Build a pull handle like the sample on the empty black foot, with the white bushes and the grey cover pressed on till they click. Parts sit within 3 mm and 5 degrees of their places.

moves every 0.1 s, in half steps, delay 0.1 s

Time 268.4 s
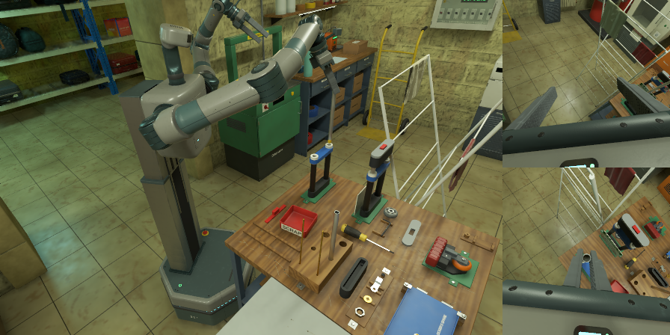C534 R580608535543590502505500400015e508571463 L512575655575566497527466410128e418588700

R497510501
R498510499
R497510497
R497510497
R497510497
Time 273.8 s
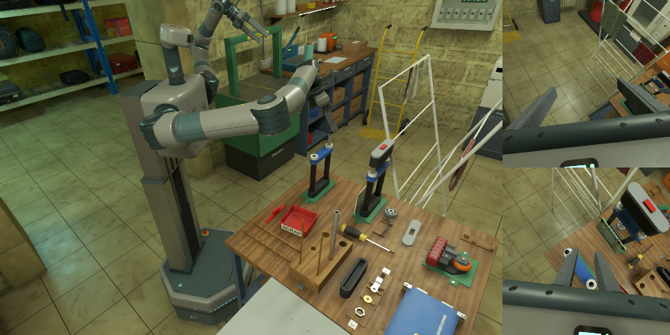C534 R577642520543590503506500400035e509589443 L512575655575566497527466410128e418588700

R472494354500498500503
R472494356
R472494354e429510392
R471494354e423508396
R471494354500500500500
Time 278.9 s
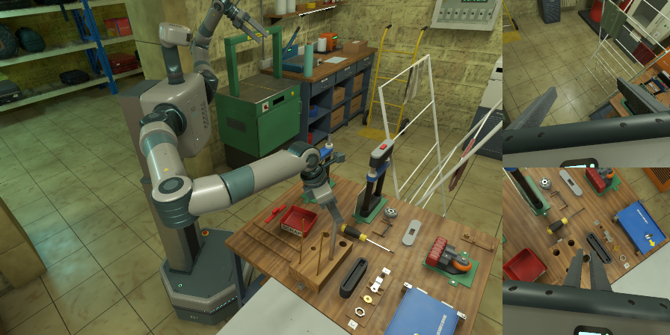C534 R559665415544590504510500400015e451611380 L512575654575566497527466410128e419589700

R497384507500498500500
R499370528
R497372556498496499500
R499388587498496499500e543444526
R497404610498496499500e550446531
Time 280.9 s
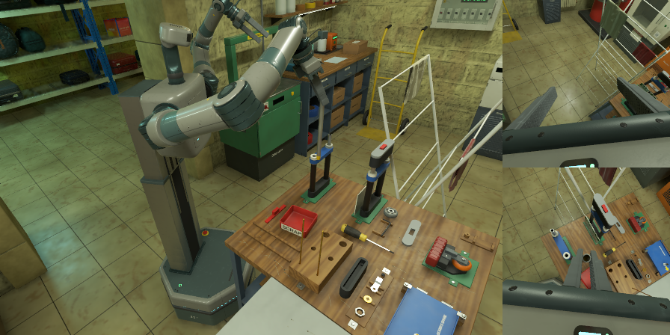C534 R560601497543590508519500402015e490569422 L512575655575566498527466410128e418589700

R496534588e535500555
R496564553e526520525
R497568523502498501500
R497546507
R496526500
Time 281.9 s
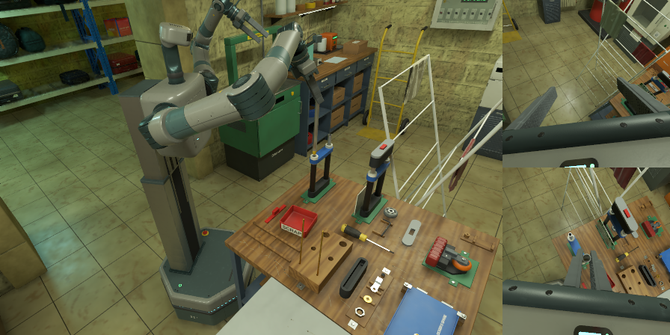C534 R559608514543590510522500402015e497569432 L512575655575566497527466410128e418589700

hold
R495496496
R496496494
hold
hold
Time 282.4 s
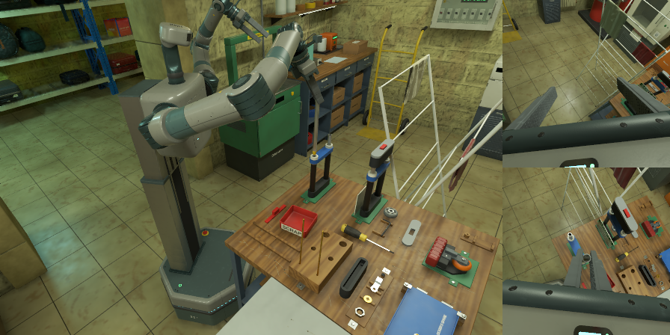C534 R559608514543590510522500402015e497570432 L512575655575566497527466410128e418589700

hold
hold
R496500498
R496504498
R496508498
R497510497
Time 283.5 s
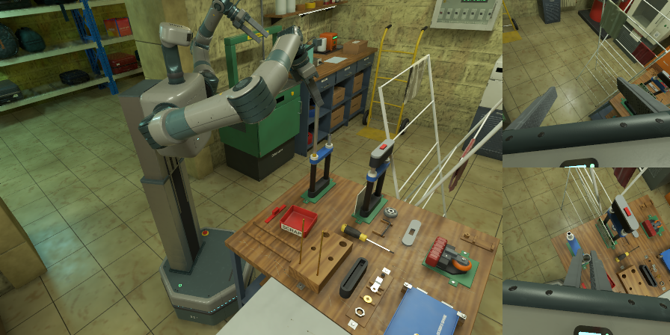C534 R559611513543590510522500402015e497571431 L512575655575566497527466410128e418588700

R496510498
R497512497
R497512497
hold
R496504498
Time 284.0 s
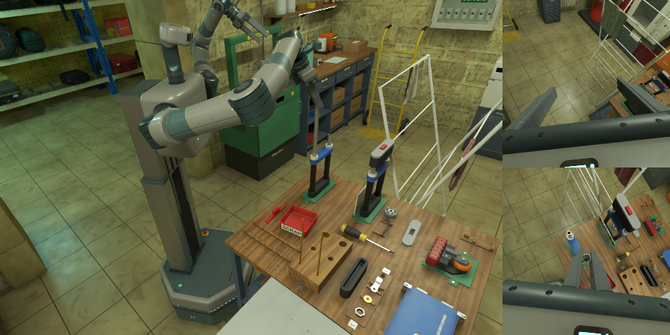C534 R559614513543590510522500402015e497572430 L512575655575566497527466410128e418589700

hold
hold
hold
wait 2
R497518497
R497540497
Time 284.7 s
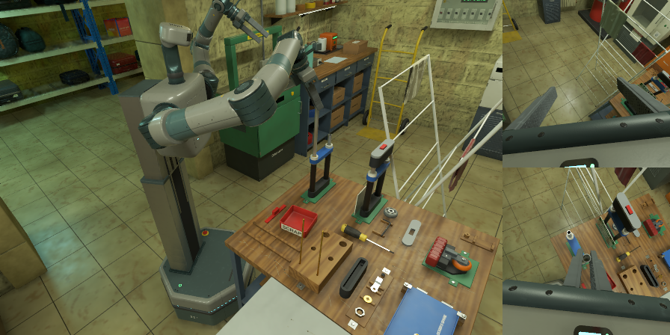C534 R559614513543590510522500402015e498573430 L512575655575566497527466410128e418589700

R497568497
R498588499
R496600498
R496608498
R496610498e513558490
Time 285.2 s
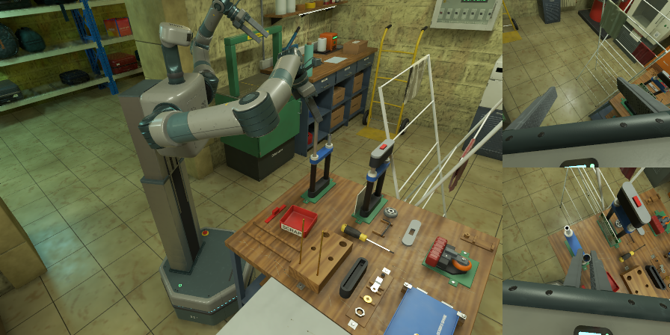C534 R559630513543590510522500402015e499580428 L513575655575566497527466410128e418588700

R496608498
R496608498
R496606498
R496594498
R498578499
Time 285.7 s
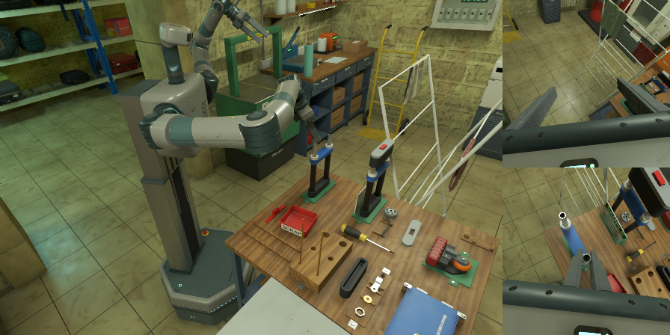C534 R559652513543590510522500402015e502592426 L512575655575566497527466410128e418589700

R498562499
R496550498
R496532498
hold
hold
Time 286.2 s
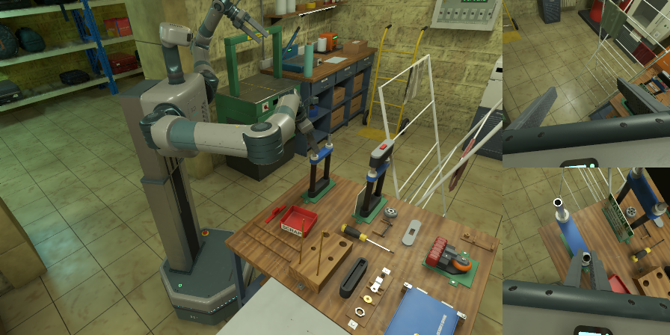C534 R559663513543590510522500402015e503601426 L512575655575566497527466410128e418589700

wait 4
R498498499
hold
R497498501
hold
hold
R496498498500500500517
hold
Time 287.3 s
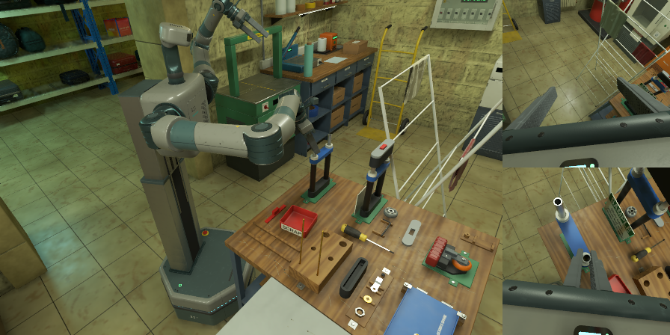C534 R560663514543590510522500402015e503601426 L512575655575566497527466410128e418589700

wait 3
R498498499
hold
hold
R496476498
R496450498e496466500
R498414495501496498500e490448498
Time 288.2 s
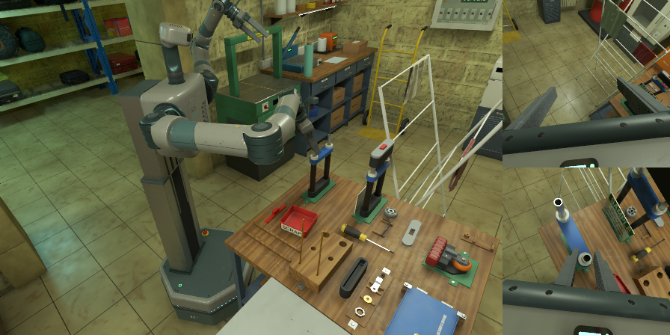C534 R559662514543590510522500402032e503601426 L513575655575566497527466410128e418589700

R498392484501494498504e481440487
R502400451501488498500e463454455
R506426413502484496500e445478426
R511464380502482496500e430506401
R513492361502484496503e423526396
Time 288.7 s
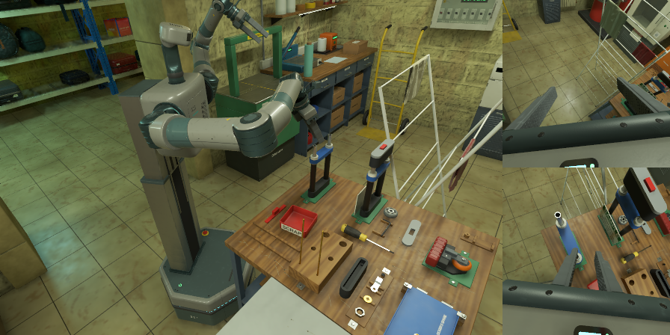C534 R560645506544589513528500404036e498592421 L512575655575566497527466410128e418589700

R514510355503484497500e418534398
R514518355502486496500e416538404
R514520355502484496500
R513520357502484496504
R512518354502484496500
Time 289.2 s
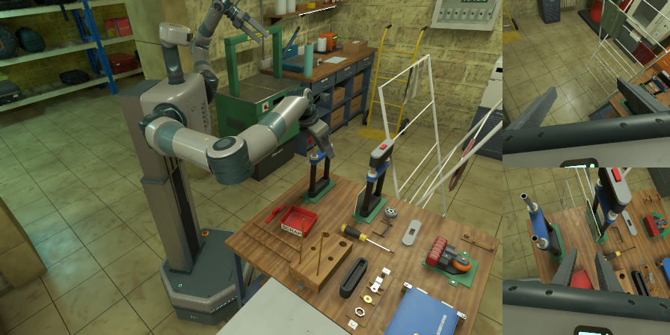C534 R564647478544588519539501408043e482598401 L512575655575566497527466410128e418589700

R513520353502486496500
R513518353502486496500
R514520353502486496503
R514520355502484496500
R514520355502484496500e449520471
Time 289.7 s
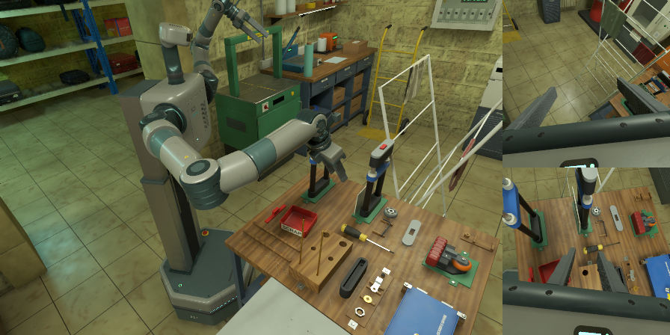C534 R567651449543587525548501412046e467605389 L512575654575566497527466410128e419589700

R514520355502484496500e460520476
R512522354502486496504
R512530359502484496500
R510546362500484496500
R511564376501482494500
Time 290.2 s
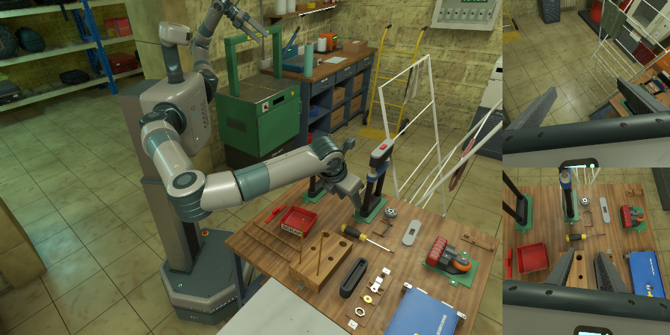C534 R570656420542585532558502418050e459610384 L512575654575566497527466410128e419589700

R509584390501482494500
R507606414502480495500
R504624436502482496500
R502636461502482496500
R498642479500484496500
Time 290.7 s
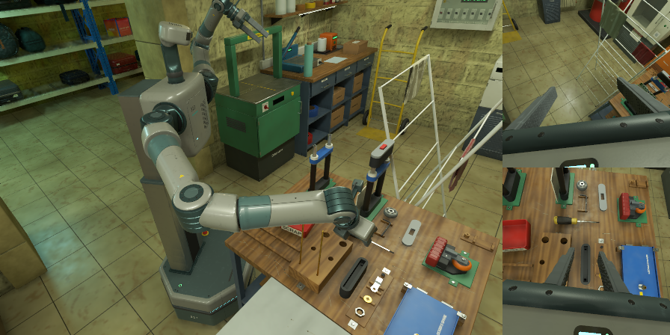C534 R572675401540583539568501427050e460620385 L512575654575566497527466410128e419589700

R497642492500484496500
R497634497500486496500
R497612501
R497588501501494498500
R497554501
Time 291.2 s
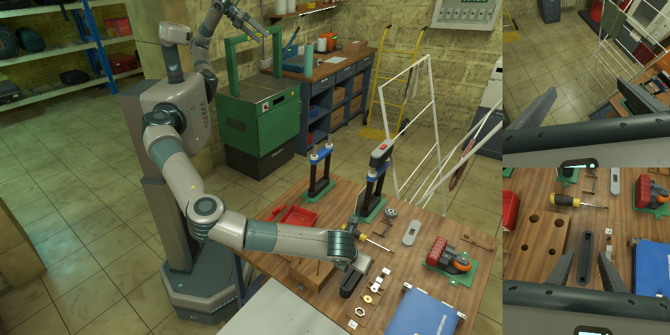C534 R572702399538582543575500434050e464633389 L512575654575566497527466410128e419589700

hold
hold
hold
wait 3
R498496504
hold
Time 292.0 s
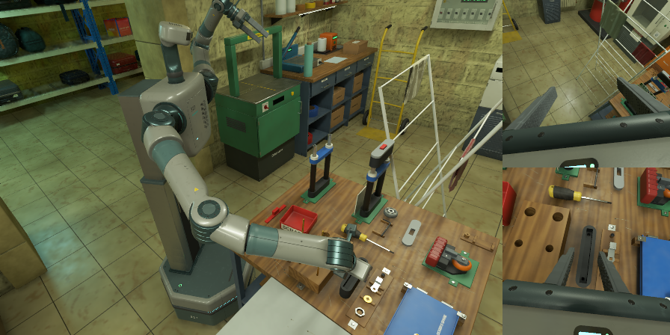C534 R572707399538582543575500434050e465637391 L512575654575566497527466410128e419589700

hold
hold
hold
R499514497
R500532496498502499500
R500548496
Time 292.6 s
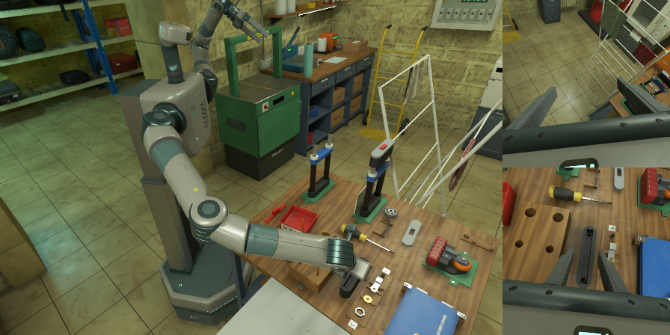C534 R572707400538582543575500434050e465637391 L512575654575566497527466410128e419589700

R500554496
R499554497
R498546499
R498532499
hold
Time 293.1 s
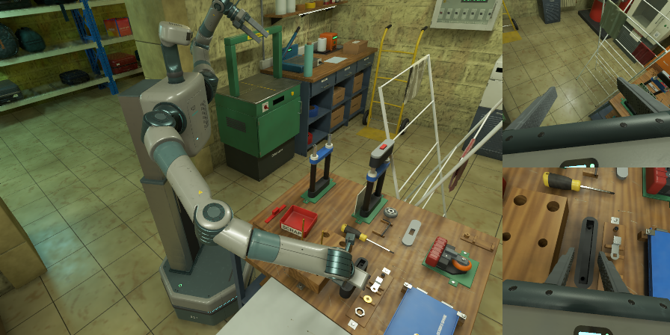C534 R572717399538582543575500434050e466642393 L512575654575566497527466410128e419589700

R498504499
hold
hold
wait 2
R497498501500500500460
R497498501500500500460
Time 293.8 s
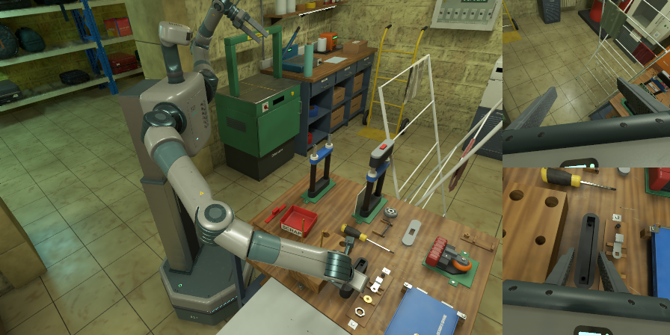C534 R572720399538582542575499434050e467643394 L512575654575566497527466410128e419589700

R497498501500500500462
hold
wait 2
R497476501e500482491
R498450499
R500410500
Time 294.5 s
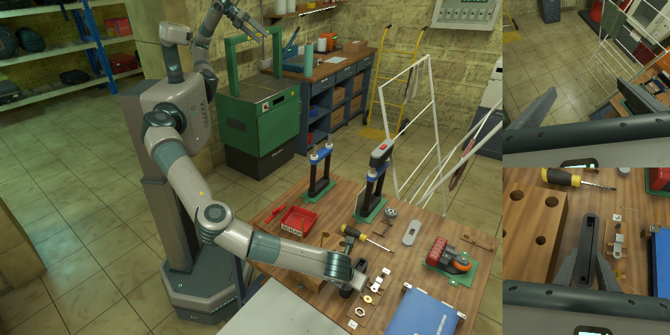C534 R572719399538582542575500434035e467643394 L512575654575566497527466410128e419589700

R497382501
R497362501
R497352503
R498348505
R497350512
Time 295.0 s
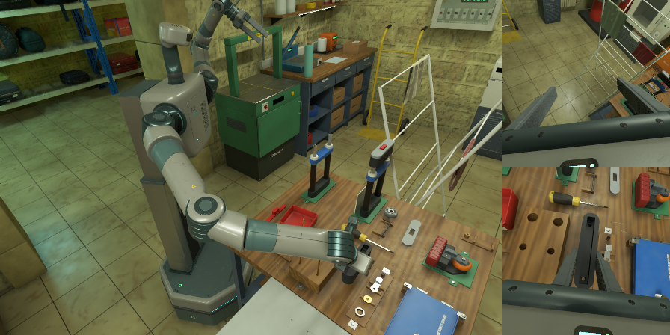C534 R572698399538582542575499434035e463631388 L512575654575566497527466410128e419589700

R496354529
R496360549
R494372574
R492386593502502501500
R491406614e501458498
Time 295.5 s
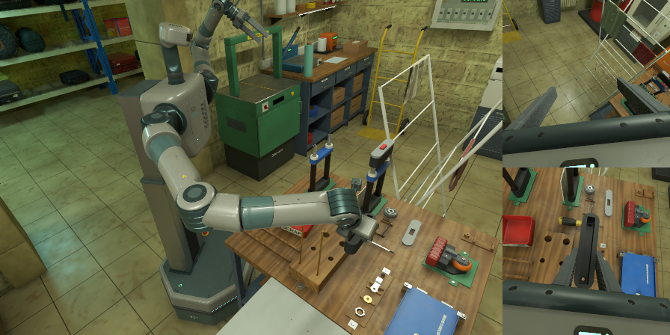C534 R572670405538582542575499434035e461619386 L512575654575566498527466410128e419589700

R490424627e506462501
R490442638
R490452642
R489460644
R489460644
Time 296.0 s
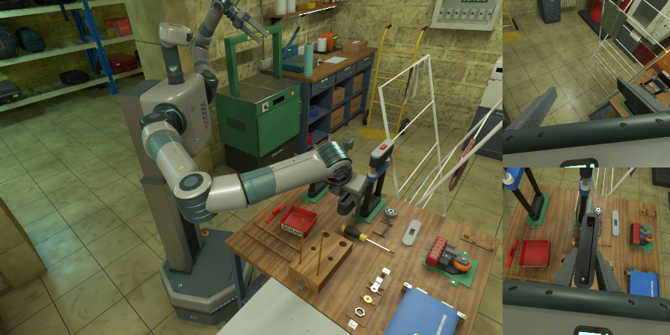C534 R571655430538582542574500433035e462612386 L512575654575566497527466410128e419589700

R490462646
R490462646
R488462646e554468537
R488460646
R488460646
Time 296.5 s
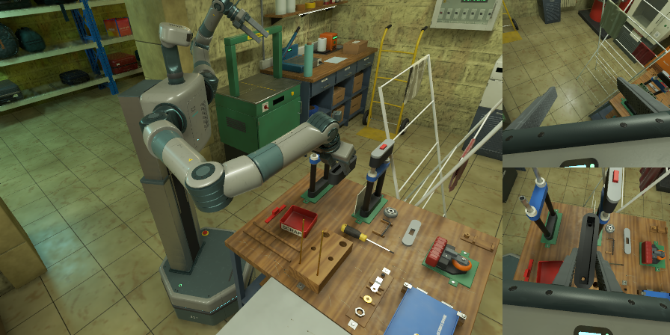C534 R569648459538582542574500433035e470608391 L512575654575566498527466410128e419589700

R489462644
R489462644
R489462644
R489460644
R489460644501500498500e568456578
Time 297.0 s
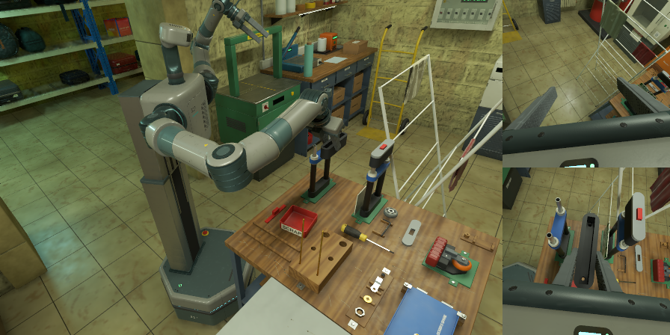C534 R568641488538582542574500433035e483601401 L512575655575566497527466410128e419589700

R489466644
R489478639
R488518617
R491556586
R493576550
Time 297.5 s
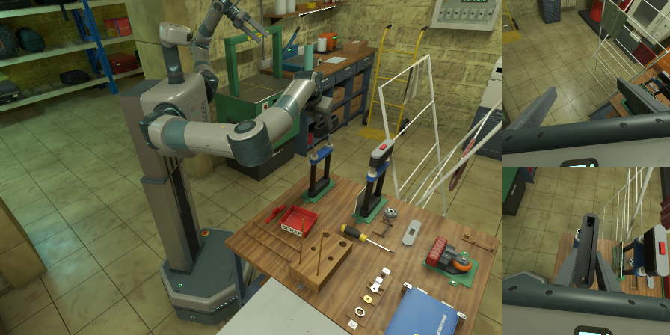C534 R566636516538582542574500433035e496594417 L512575655575566497527466410128e419589700

R495572522
R496548505
hold
hold
hold
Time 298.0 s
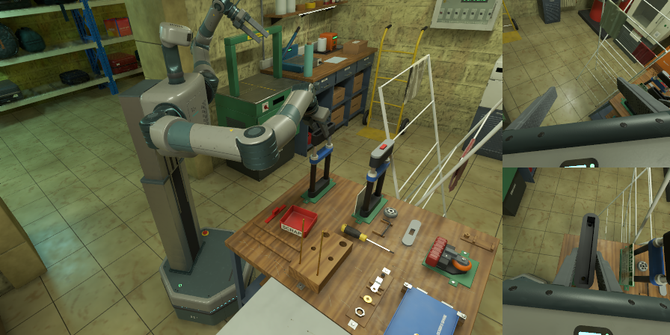C534 R566648522538582542574500433035e499601420 L513575654575566497527466410128e419589700

R498498499
hold
hold
hold
R497496497
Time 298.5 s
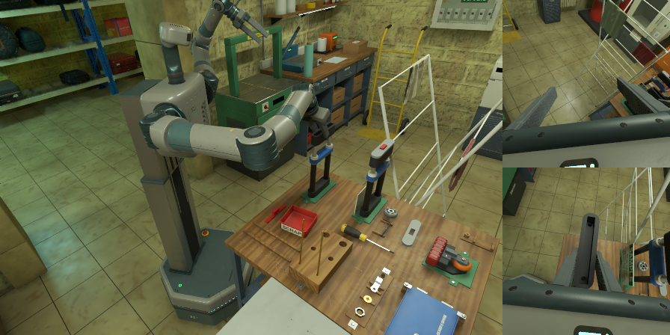C534 R566648523538582542574500433035e499601420 L513575655575566497527466410128e419589700

R495496496
hold
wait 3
R496500498
R499504497
R499508497
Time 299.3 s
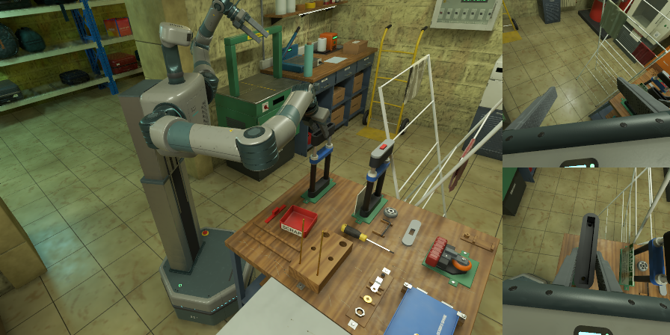C534 R566648522538582542574500433035e499601419 L512575655575566497527466410128e419589700

R499510497
R496510498
R496510498
R496510498
R496510498
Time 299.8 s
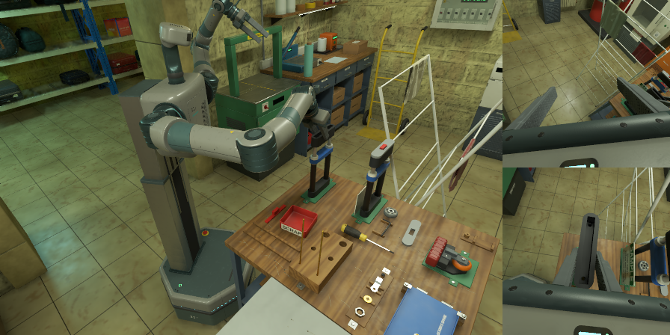C534 R566651522538582542574500433035e499602419 L513575655575566497527466410128e419589700

R496510498
R496510498
R499510497
R499510497
R496510498e500500500
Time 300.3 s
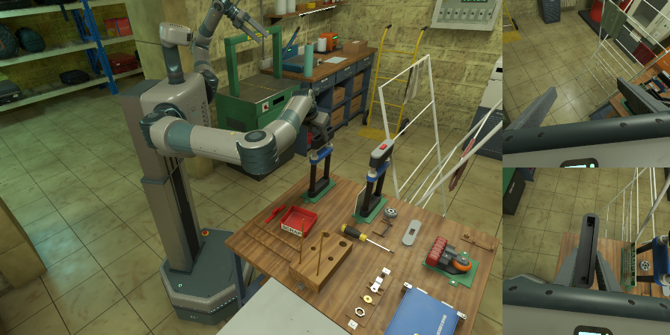C534 R566653522538582542574500433035e499604419 L512575655575566497527466410128e419589700

R496510498
R496506498
hold
R496500498
hold
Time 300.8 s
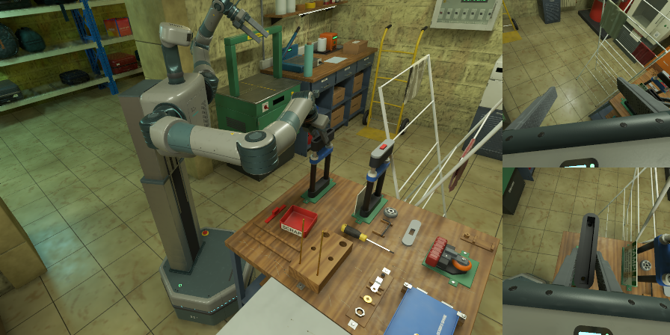C534 R566655522538582542574500433035e499604419 L512575655575566497527466410128e419589700

hold
R498500499500502500517
hold
R498500499
hold
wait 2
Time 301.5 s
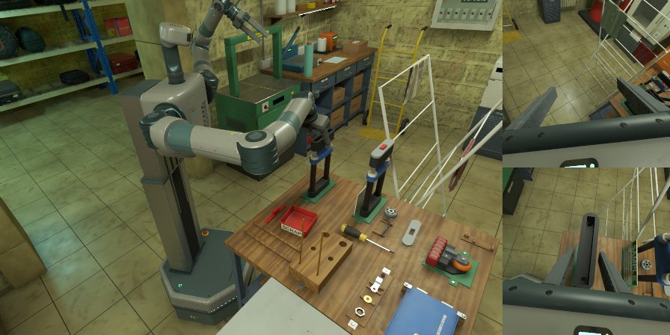C534 R566655522539582542574500432052e499604419 L512575655575566497527466410128e419589700

R496476498
R497450497500500500497
R496416489500506500497
R491396476499512502500
R482404442498520504500
R471430406498526505497
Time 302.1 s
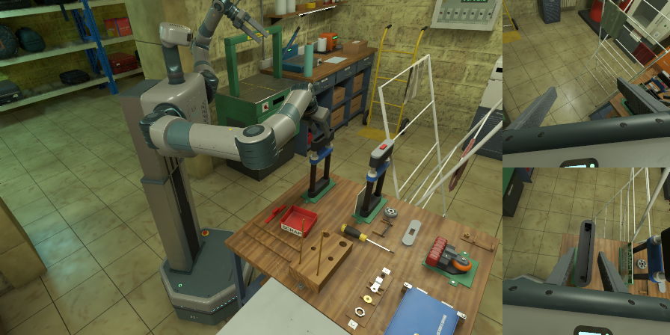C534 R566645521539582541572500430049e498598419 L513575655575566497527466410128e419589700

R460462377498528505500e434470427
R457484361498528505500e422482415
R454496355498528505500
R454500355498526505496
R452504356497526507500
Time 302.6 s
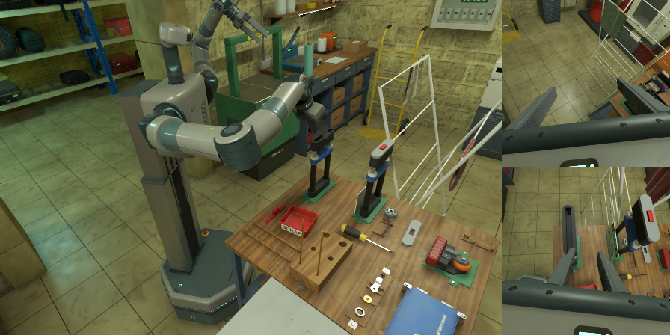C534 R559637499543584532558501419046e485592406 L512575654575566497527466410128e419589700

R452504356497526507500
R453504355497528507500e406508430
R453504353498528505496e402508435
R453504353498528505500e398508438
R453504355498526505500
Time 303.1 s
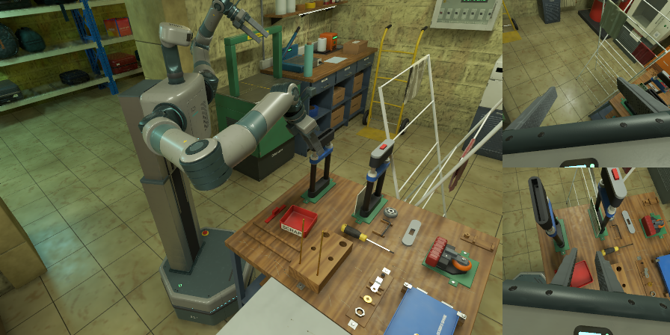C534 R550638470545586522542502409038e467594390 L512575655575566497527466410128e419589700

R452504356498526505500
R450504356497526507496
R453504355498526505500
R453504355498528505500
R453506355498528505500e410516471
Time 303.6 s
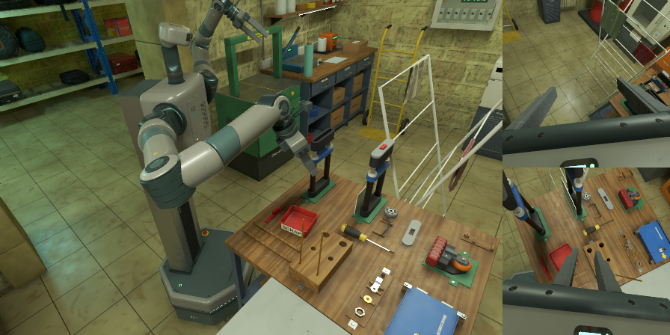C534 R541639441545588513525502403034e447597380 L512575654575566497527466410128e419589700

R453512359495528507500e415514475
R458538377495528507500
R465564401495528507497
R477576438498522505500
R488570468498516504500
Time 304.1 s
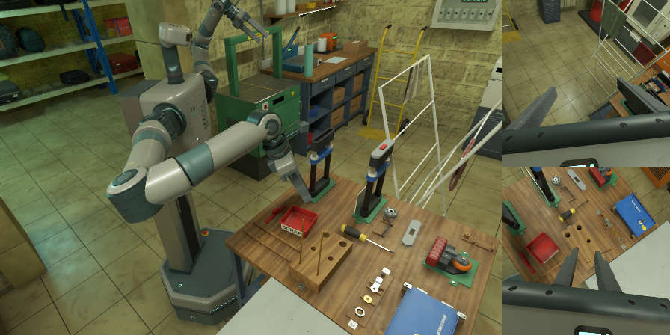C534 R533644415543590503506501400034e430601375 L512575654575566497527466410128e419589700

R494546489
R496524498
hold
hold
hold
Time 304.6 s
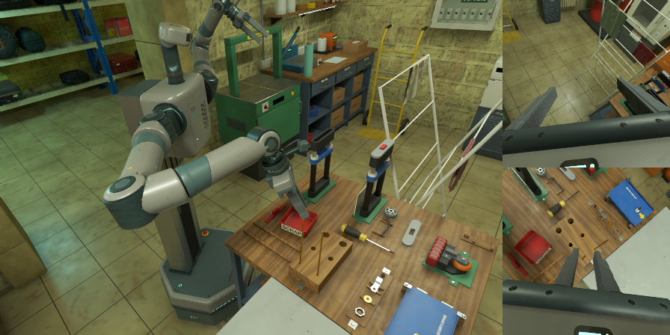C534 R532653411542591500499500400031e428605375 L512575654575566497527466410128e419589700

hold
R498498499
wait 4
R499498502
hold
hold
R503516503499500502500
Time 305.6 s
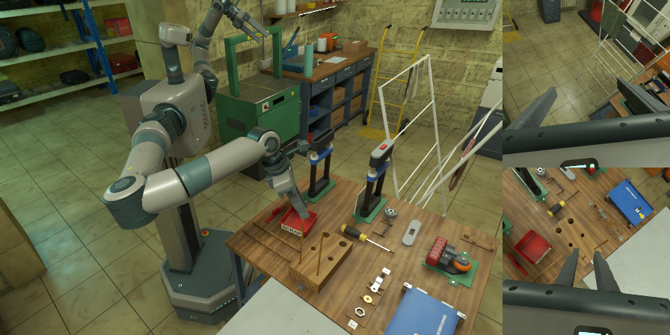C534 R532653411542591500499500400031e428605375 L512575654575566497527466410128e419589700

R509532504498498504500
R509544504
R508546501
R502532501
hold
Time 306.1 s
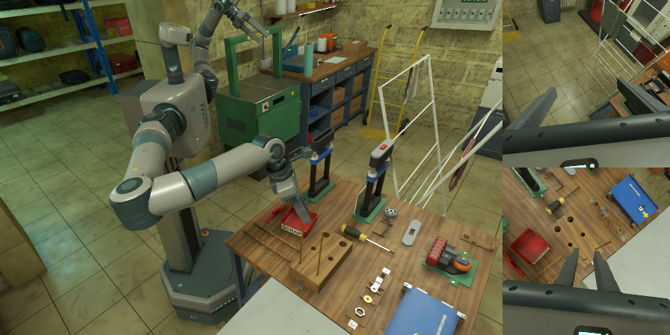C534 R534660412540592499500499400031e431606375 L513575654575566497527466410128e419589700

R497504501500500500500
hold
hold
hold
R498498499500500500469
hold
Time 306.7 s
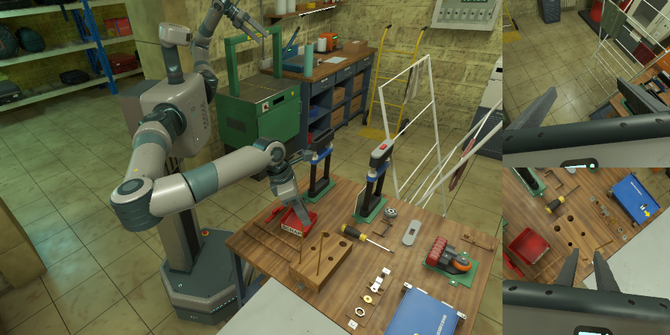C534 R534662412540592499500499400031e431607375 L512575654575566497527466410128e419589700

hold
hold
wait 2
R497476501
R497452501
R497416501e509470504
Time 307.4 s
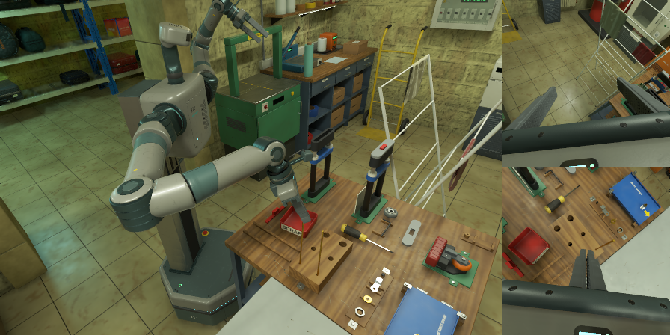C534 R534661412540592499500499400004e431607375 L512575654575566497527466410128e419589700

R499390502e513460506
R501370507e520452509
R505362519e531444514
R512368542
R522378564501498498500
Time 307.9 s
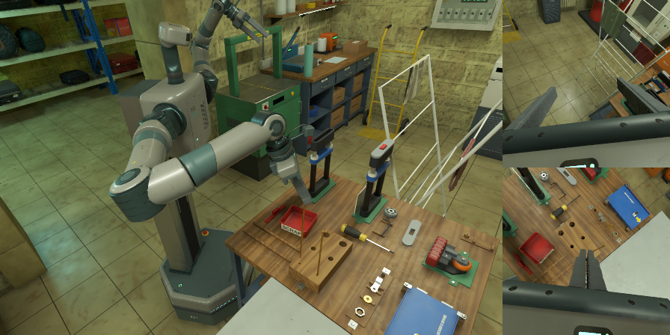C534 R534641413540592500500500400004e434599376 L512575654575566497527466410128e419589700

R530398590
R537414608
R542428619e594440550
R544436624e595438557
R543440626501498498500e593438563
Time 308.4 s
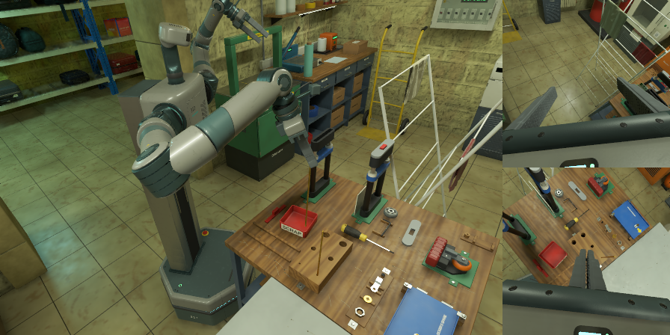C534 R540620430540592500501500400004e449588383 L512575654575566498527466410128e419589700

R542442628
R542442628
R543442626501498498500
R545444627
R545442627499498497500
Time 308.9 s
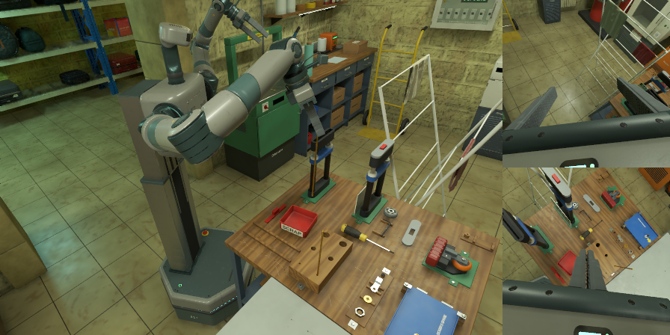C534 R550609455540592501501500400004e467576396 L512575655575566498527466410128e419589700

R545442627e575442598
R543442626501498498500
R544442624501498498500
R544442624
R544442624
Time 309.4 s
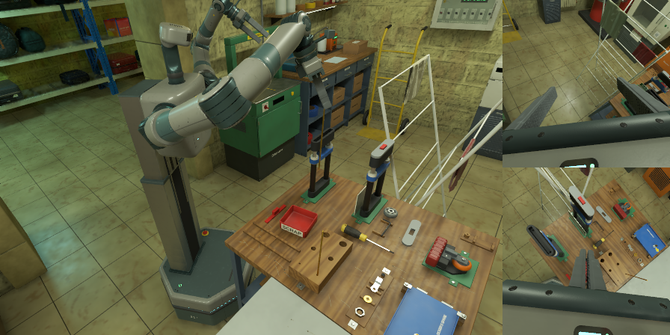C534 R559598480541591501503500400004e483565416 L512575655575566498527466410128e419589700

R544442624501498498500
R543442626
R543442626500498496500
R541442625500498496500
R542442623
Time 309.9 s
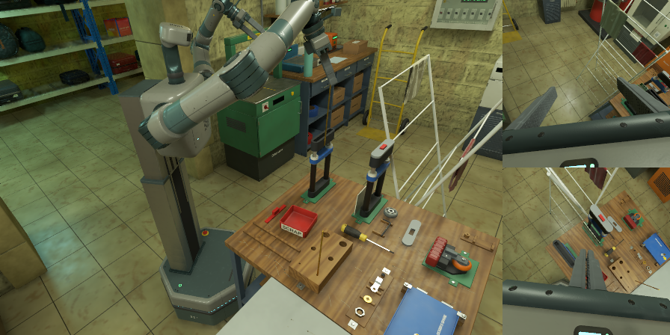C534 R569587505541591501504500400004e494556441 L513575655575566498527466410128e419589700

R542446623
R543458622501498498500
R535500603
R525546577502498496500
R515570541
